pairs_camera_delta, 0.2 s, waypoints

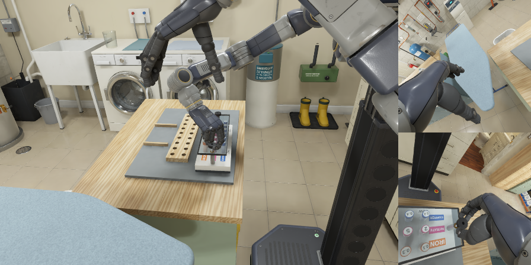R 45 38 922, 5 86 51, 77 29 -57, 20, tips 15 27 124, 24 61 126, 6 63 125, -10 43 56, -22 42 51. L -24 -99 480, 5 86 51, 99 3 -15, 96, tips 15 12 123, 21 -106 124, 4 -106 125, -13 -107 122, -28 -104 102. Base. Camera 627, -5 -86 -50

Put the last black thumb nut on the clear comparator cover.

R: position x=+0 y=+0 z=+0 rotation rx=-1.4 ry=-21.3 rz=-13.0 grip=-14 thumb thumb_x=+2 thumb_y=+20 thumb_z=-6 index index_x=-2 index_y=-10 index_z=-3 middle middle_x=+0 middle_y=-9 middle_z=-4 ring ring_x=+0 ring_y=+0 ring_z=+0 little little_x=+1 little_y=-1 little_z=+1 | L: position x=+1 y=+0 z=+0 rotation rx=+0.0 ry=+0.0 rz=+0.1 | base forward=+0 left=+1 turn_left=+0.0
